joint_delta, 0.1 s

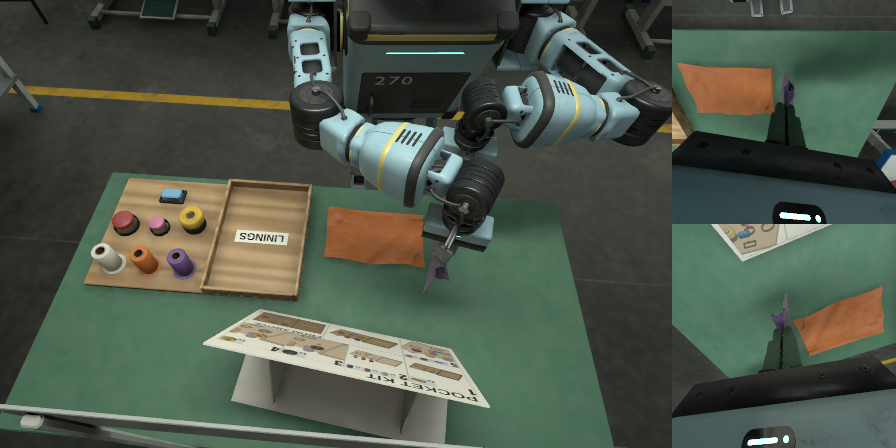R joints 120 2 -88 59 94 -94 -105, 576 13 208, 1 1 -100, -30 -95 -1, 2. L joints 117 25 -82 116 97 -97 73, 390 63 206, 0 0 -100, 31 95 0, 2. Torso joints 435. Base. Camera 947 -206 920, -52 1 -85, 1 100 0

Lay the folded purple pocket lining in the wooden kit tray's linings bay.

R505501506482495491391498 L513434498453506501616498 B500500500
